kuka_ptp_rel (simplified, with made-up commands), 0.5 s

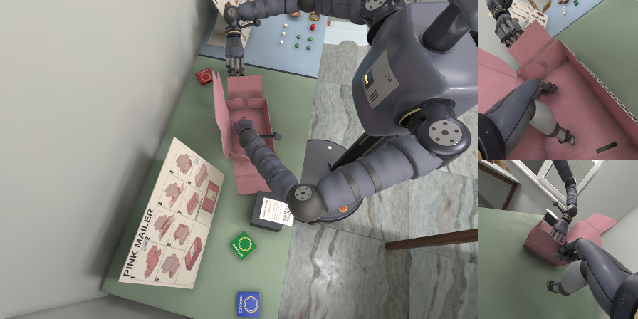R joints 42 54 -47 68 127 -83 -96, 496 -299 102, -1 40 -91, -4 91 40, 52, tips 15 14 124, 22 80 126, 4 81 126, -12 81 122, -27 83 109. L joints 74 22 -110 85 101 -28 -38, 477 -32 15, 2 -4 -100, -4 100 -4, 96, tips 15 13 122, 21 -106 124, 5 -104 126, -12 -107 122, -28 -104 102. Torso joints 694. Base. Camera 546 470 973, -3 -38 -92, -100 6 1

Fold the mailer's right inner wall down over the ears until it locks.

R: PTP_REL {A1 -2.38, A2 -2.04, A3 0.30, A4 5.55, A5 4.05, A6 5.19, A7 2.01}
R: GRIP(52.3)
L: PTP_REL {A1 -0.05, A2 0.18, A3 -0.04, A4 0.18, A5 -0.08, A6 0.16, A7 -0.03}
L: GRIP(95.7)
L: SET_thumb({thumb_x 0.3, thumb_y -0.9, thumb_z 0.0})
L: SET_middle({middle_x -0.2, middle_y -0.7, middle_z -1.0})
SET_torso({t1 0.8})
